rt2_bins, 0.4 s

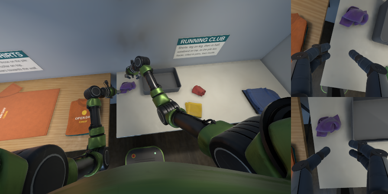R 683 27 1100, 31 0 -95, 3 -100 1, 41, tips 0 -29 146, 12 28 147, -12 28 147. L 561 184 1067, 41 0 -91, 16 -98 8, 40, tips 0 30 146, 12 -28 147, -12 -28 147. Base. Camera 96 -6 1815, 48 -6 -87, -11 -99 0

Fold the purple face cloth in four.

0 128 128 128 128 128 128 174 128 128 128 128 128 128 128 128 128 128 128 128 128 127 128 174 128 128 128 128 128 128 128 128 128 177 128 128
